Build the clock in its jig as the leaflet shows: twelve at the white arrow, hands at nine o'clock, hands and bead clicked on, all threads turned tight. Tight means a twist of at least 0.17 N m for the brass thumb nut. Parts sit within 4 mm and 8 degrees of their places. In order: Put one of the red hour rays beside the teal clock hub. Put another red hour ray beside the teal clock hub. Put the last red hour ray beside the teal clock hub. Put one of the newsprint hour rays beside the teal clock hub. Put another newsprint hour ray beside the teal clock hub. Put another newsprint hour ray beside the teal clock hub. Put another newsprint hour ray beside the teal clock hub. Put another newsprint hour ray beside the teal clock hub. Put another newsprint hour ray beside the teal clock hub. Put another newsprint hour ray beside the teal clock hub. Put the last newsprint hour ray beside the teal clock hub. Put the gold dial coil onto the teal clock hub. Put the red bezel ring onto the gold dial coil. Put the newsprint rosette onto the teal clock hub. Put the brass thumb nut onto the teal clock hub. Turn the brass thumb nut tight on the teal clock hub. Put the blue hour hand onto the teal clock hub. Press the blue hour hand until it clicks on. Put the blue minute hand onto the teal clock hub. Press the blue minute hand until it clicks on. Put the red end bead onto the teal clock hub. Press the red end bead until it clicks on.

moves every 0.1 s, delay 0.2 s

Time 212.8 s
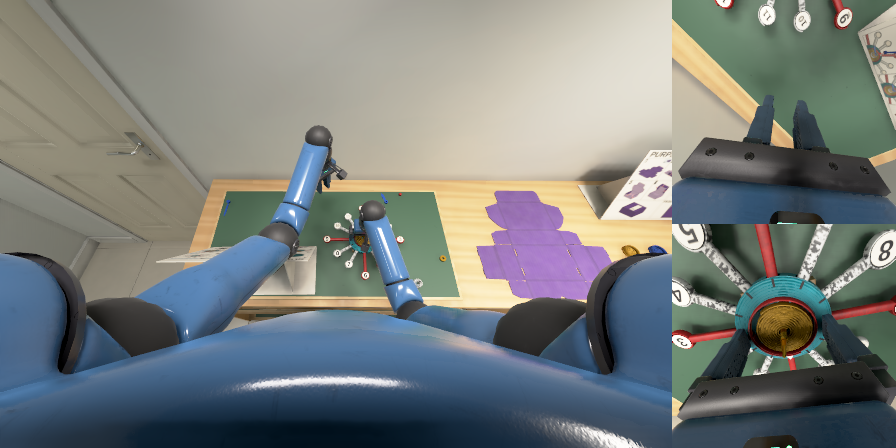C562 R527706344501600510400500502094e548651261 L487673381500600500424500435028e463628306 E500562

R499476500
R499465500
R501461499
R509469495498503500500
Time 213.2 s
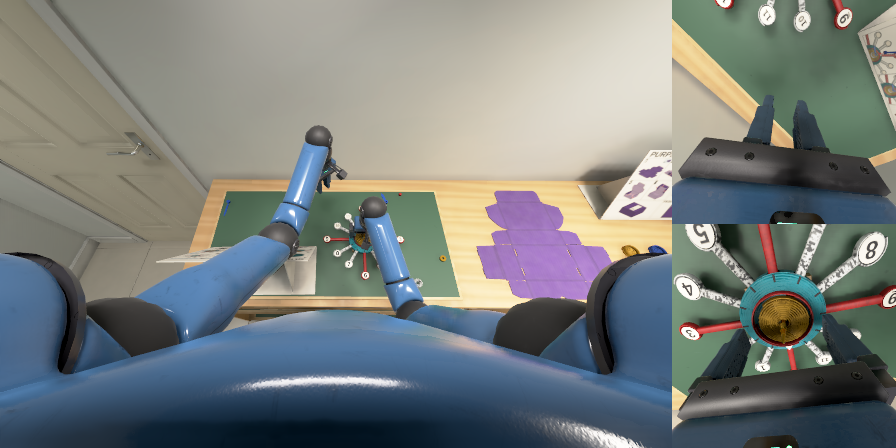C562 R527698344500599510400500502094e548651261 L487673381500600500424500435028e463628306 E500562

R520481490497507501500
R534498482496513502500
R545511475495518502500
R552516471494521502500
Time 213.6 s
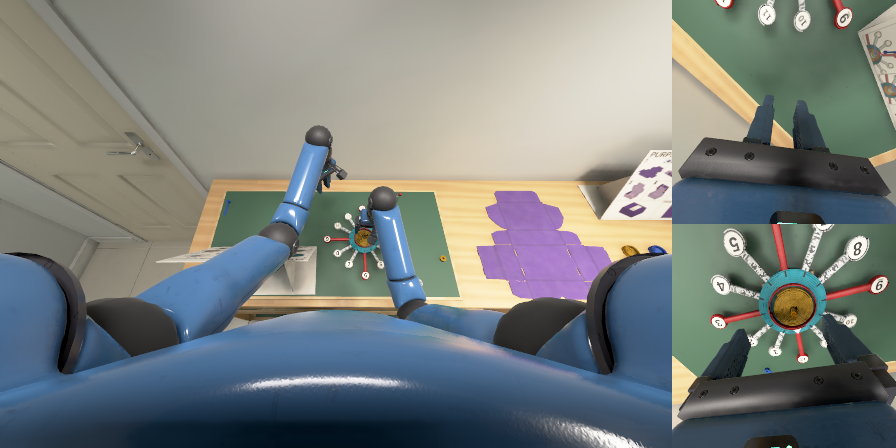C562 R533687341500600508400499509094e548650262 L488673381500600500424500435028e463628306 E500562

R554515469495523502500
R555512469495524501500
R555509469496524501500
R555509468496524500500
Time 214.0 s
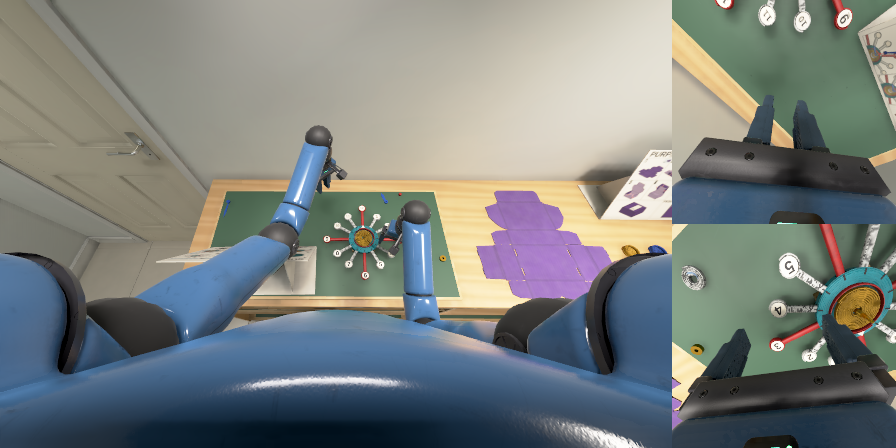C562 R556693328497600500409497541094e552652252 L487673381500600500424500435028e463628306 E500562

R554511467496524500500
R553511466497525501500
R552511466498526501500
R546509470498524500500
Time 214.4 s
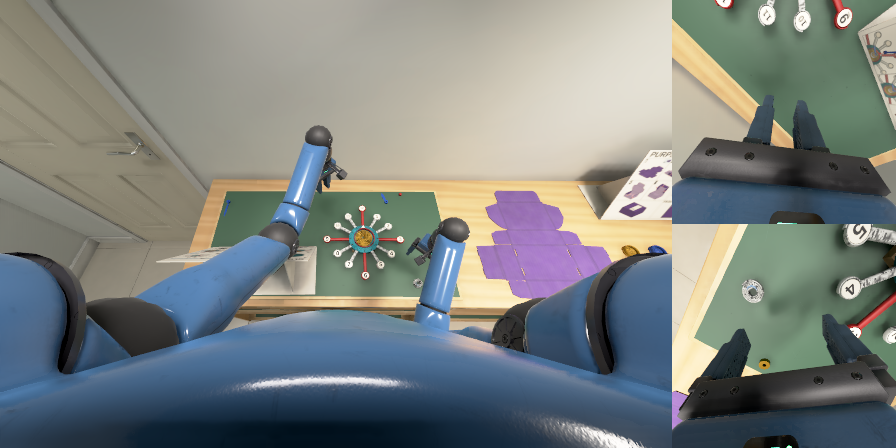C562 R579698314494600496430499571094e551652244 L487673381500600500424500435028e463628306 E500562

R538507475498520500500
R528504482498514500500
R518503488499509499500
R509502495
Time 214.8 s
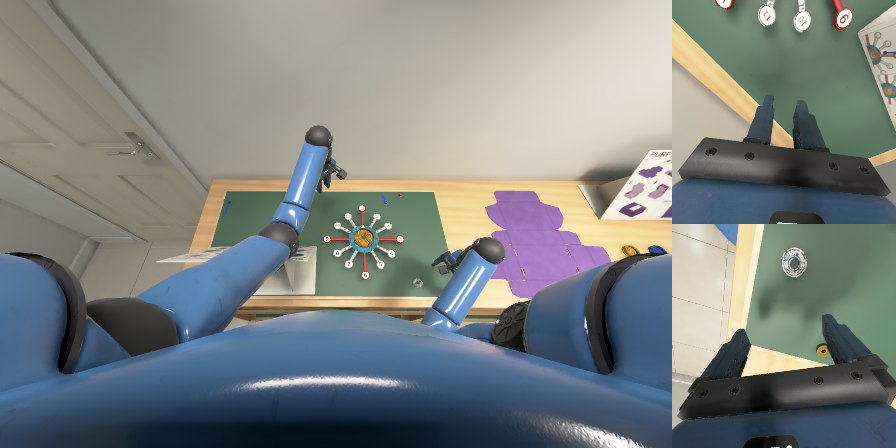C562 R597701301490599496457499591094e550652244 L487673381500600500424500435028e463628306 E500562

R503500498
R500499500500500500500
hold
hold
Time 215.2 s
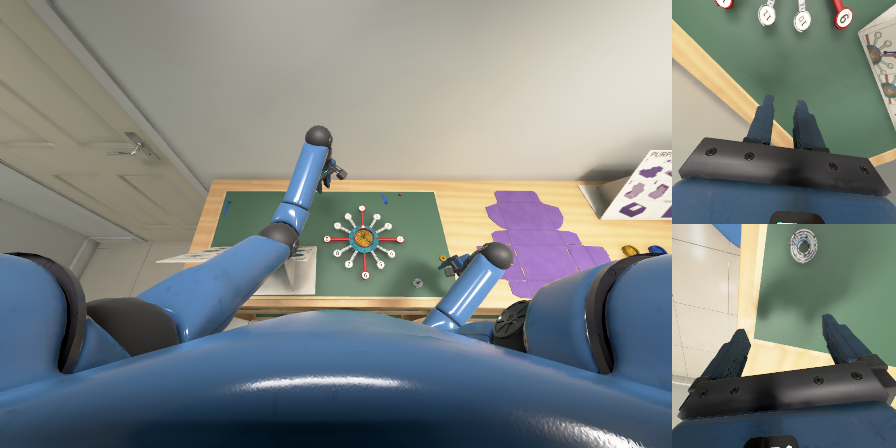C562 R601702299491600496462500593094e551652244 L487673381500600500424500435028e463628306 E500562

B500508499
B501523499
B502538499
B502546499
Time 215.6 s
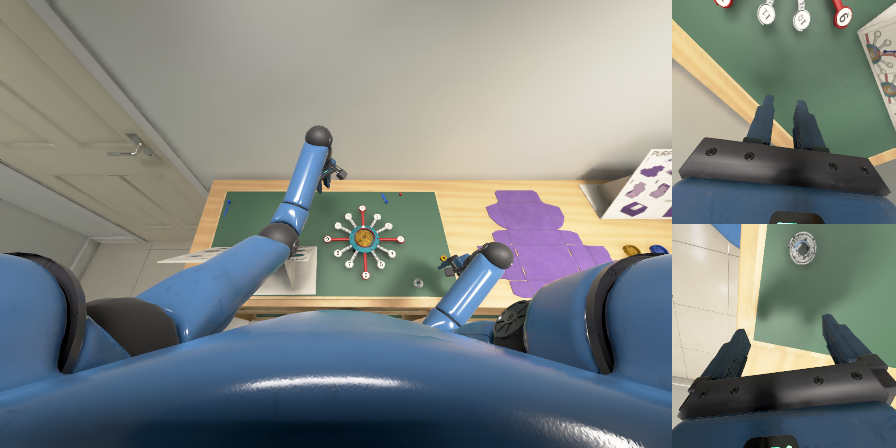C562 R600702299490599496463500593094e550652244 L487673381499600500424499435028e462628306 E500562

R493496500 B502546499
B502539499
B501526499
B500510499
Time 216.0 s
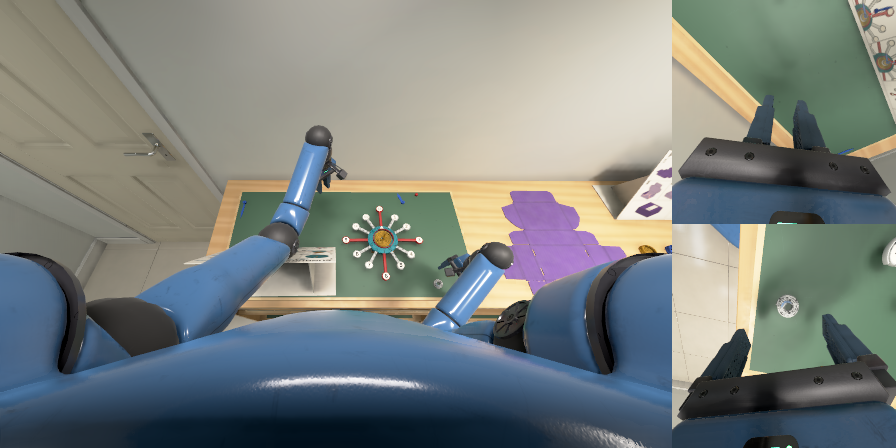C562 R602701299491600496462500593094e556652244 L488673381500600500424500435028e468628306 E500562

hold
hold
hold
hold
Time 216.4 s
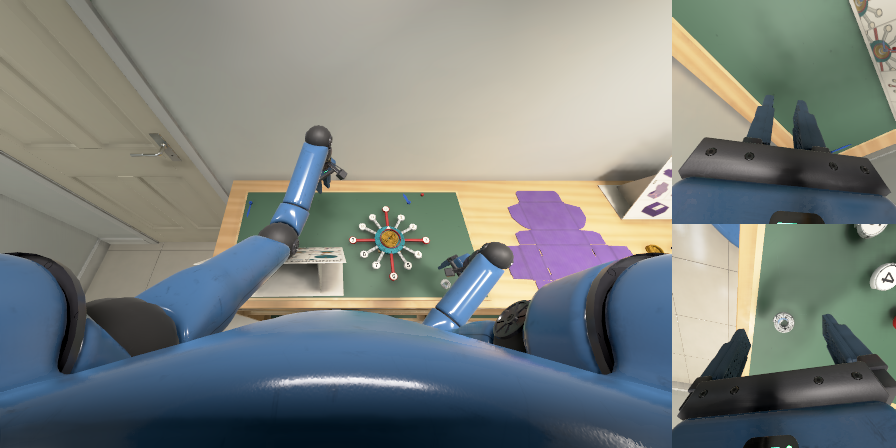C562 R601702299491599496462500593094e550652244 L487673381500600500424500435028e462628306 E500562

hold
hold
hold
hold
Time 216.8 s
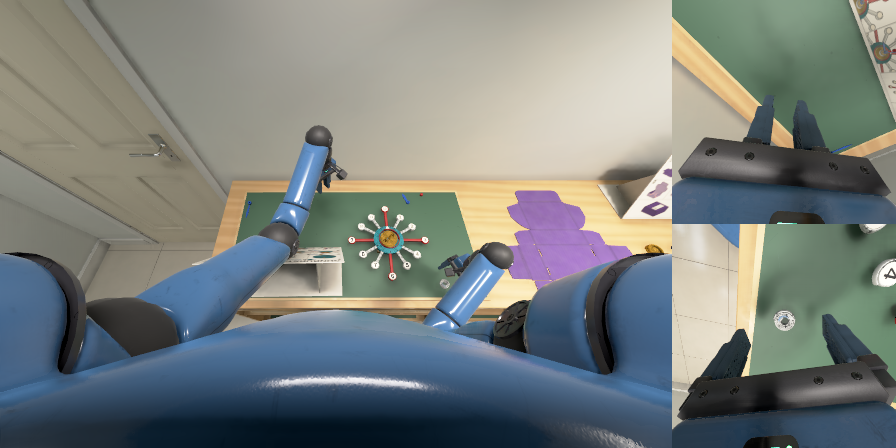C562 R602701299491600496462500593094e552652244 L488673381500600500424500435028e464628306 E500562

hold
R502508499500500500460
R502516499500500500460
R501522499500500500460
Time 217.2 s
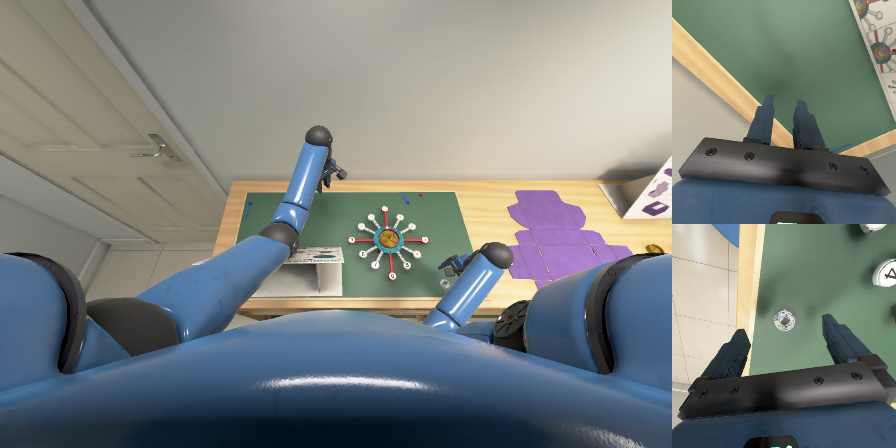C562 R601702299490599496462500593094e550652244 L487673381500600500424500435028e462628306 E500562

R501524500
R501521500
R501515500500500500466
R501508499
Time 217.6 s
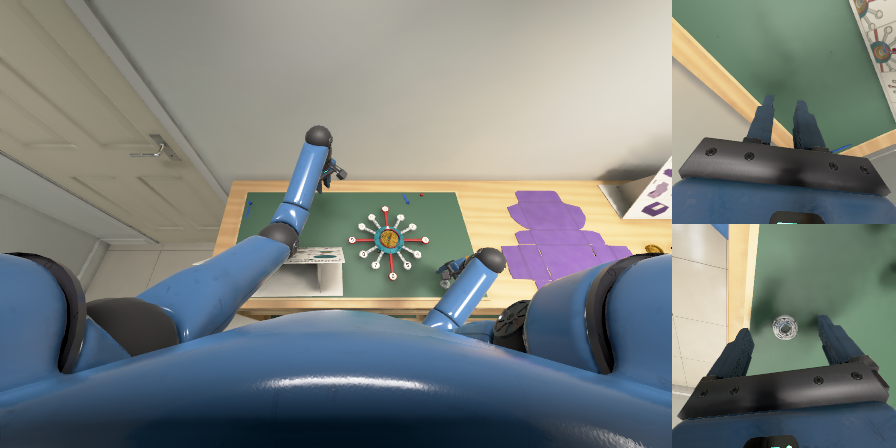C562 R602712298490599496462500593077e551652244 L488673381500600500424500435028e464628306 E500562

hold
hold
hold
hold
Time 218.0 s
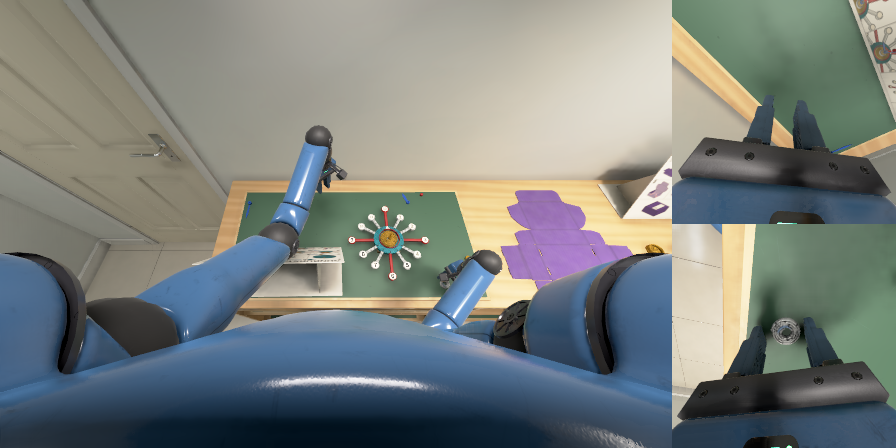C562 R602715298490599496462500593050e551652245 L487673381500600500424500435028e463628306 E500562

hold
R500500501
hold
hold
